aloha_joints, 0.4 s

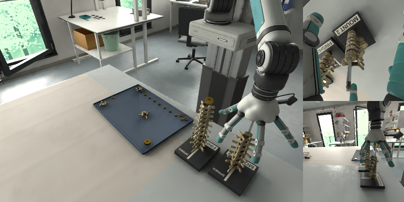R joints -51 57 65 0 58 39, 496 530 183, 0 0 -100, 98 20 0, 158, tips 0 -90 147, 113 -37 129, 53 73 147, -53 73 147, -108 -35 134. Torso joints 887. Base. Camera 974 721 626, -45 -68 -59, -83 56 -2
[-0.882, 0.990, 1.127, -0.004, 1.020, 0.688, 1.00, 0.000, -0.090, 0.147, 0.113, -0.037, 0.129, 0.053, 0.073, 0.147, -0.053, 0.073, 0.147, -0.108, -0.035, 0.134, 0.887, 0.000, 0.000, 0.000]

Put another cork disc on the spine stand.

[-0.881, 0.905, 1.130, -0.004, 1.102, 0.686, 0.85, 0.000, -0.074, 0.147, 0.113, -0.037, 0.130, 0.044, 0.059, 0.147, -0.044, 0.060, 0.147, -0.112, -0.036, 0.130, 0.887, 0.000, 0.000, 0.000]
